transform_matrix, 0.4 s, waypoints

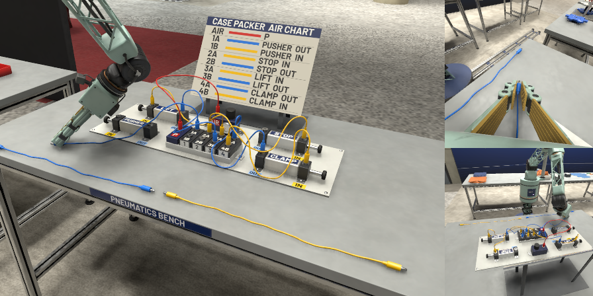R 832 121 28, -34 62 -71, 88 48 0, 12. Camera 128 -725 567, 80 34 -49, 41 -91 3
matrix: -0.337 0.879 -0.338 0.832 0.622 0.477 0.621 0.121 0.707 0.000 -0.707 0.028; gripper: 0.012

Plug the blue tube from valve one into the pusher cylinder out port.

matrix: -0.350 0.877 -0.330 0.836 0.634 0.481 0.605 0.115 0.689 0.003 -0.724 0.053; gripper: 0.000
